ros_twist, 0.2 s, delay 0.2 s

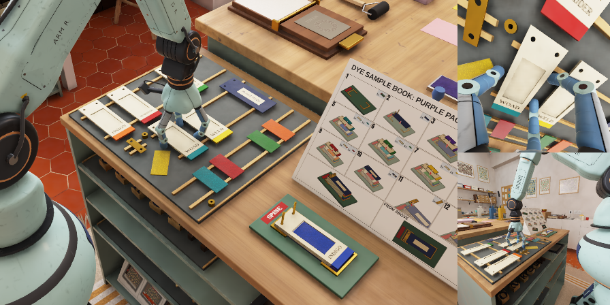R 447 87 24, 0 0 -100, 100 1 0, 71, tips 0 -62 147, 30 17 147, -29 17 147. Base. Camera -174 -639 880, 53 48 -70, 70 -72 3

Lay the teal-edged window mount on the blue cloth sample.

twist: {linear: {x: 0.000, y: 0.000, z: 0.000}, angular: {x: 0.00, y: 0.00, z: 0.00}}
gripper: {position: 0.051}
thumb: {thumb_x: 0.000, thumb_y: 0.017, thumb_z: -0.005}
index: {index_x: 0.000, index_y: 0.000, index_z: 0.000}
middle: {middle_x: 0.000, middle_y: 0.000, middle_z: 0.000}
cmd_vel: {linear: {x: 0.000, y: 0.000}, angular: {z: 0.00}}
